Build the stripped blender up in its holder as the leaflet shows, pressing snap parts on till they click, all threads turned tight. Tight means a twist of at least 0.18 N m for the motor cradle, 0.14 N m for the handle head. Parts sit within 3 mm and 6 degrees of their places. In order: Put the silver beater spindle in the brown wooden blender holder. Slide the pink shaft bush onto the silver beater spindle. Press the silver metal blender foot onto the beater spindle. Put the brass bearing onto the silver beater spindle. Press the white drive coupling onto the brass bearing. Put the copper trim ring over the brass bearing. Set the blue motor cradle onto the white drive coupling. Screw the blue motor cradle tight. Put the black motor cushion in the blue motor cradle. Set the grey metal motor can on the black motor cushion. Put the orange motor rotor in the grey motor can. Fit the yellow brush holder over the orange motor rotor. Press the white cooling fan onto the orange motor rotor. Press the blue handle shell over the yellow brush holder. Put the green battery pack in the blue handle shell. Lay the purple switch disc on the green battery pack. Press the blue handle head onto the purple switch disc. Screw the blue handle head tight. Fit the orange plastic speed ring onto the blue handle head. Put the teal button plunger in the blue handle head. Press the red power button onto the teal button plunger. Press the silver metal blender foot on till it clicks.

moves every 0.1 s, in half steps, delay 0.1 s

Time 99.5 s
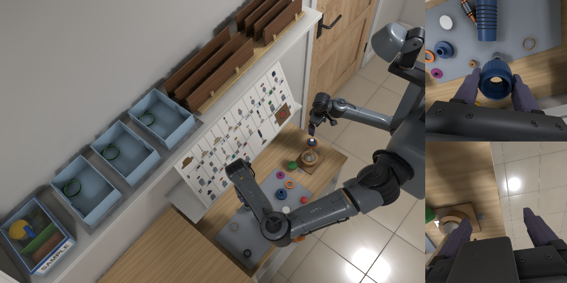C558 R570897504500600500568500573094e651853466 L481879410499600500404499473054e506793344

L581474568500538500500e482468544
L580474566500538500500e482466551
L582474566499538498500e482462562
L582474566499536498500e485458567
L582474566502536499500e489452576
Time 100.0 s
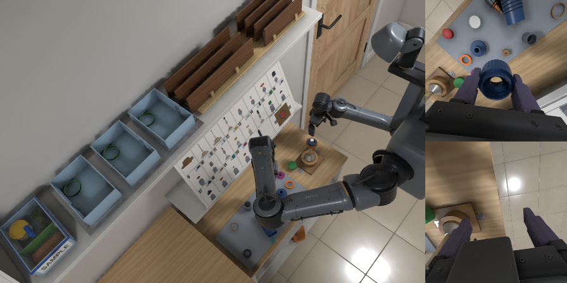C558 R570897504500600500568500573094e651853466 L503872429500600500400500508054e501783358

L582474566500536500500e493444581
L581474564499536498500e499444591
L582474566499538498500e508440596
L581474564500538500500e516452595
L581476564500536500500e520470589
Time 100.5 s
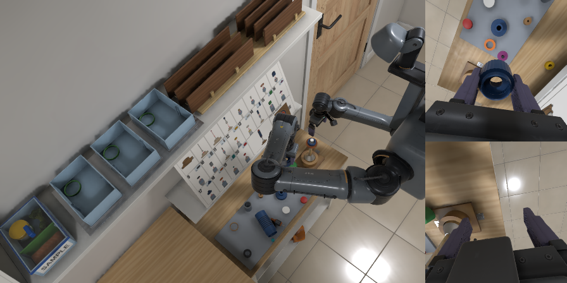C558 R570897504500600500568500573094e651853466 L526865446500600500409500543054e501769381

L583482565500536500500
L584486567500536500500
L585490568501536497500e543476593
L582494567502538499500e552470593
L582496566500536500500e557484589
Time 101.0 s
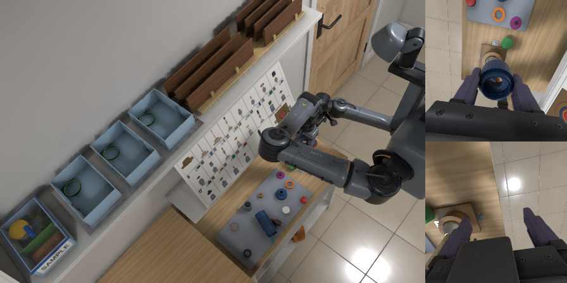C558 R570897504500600500568500573094e651853466 L549861465500600500430500571054e509763407

L571500555500530500500
L551500539500522500500
L526500521502512499500
L510500509502504499500
hold
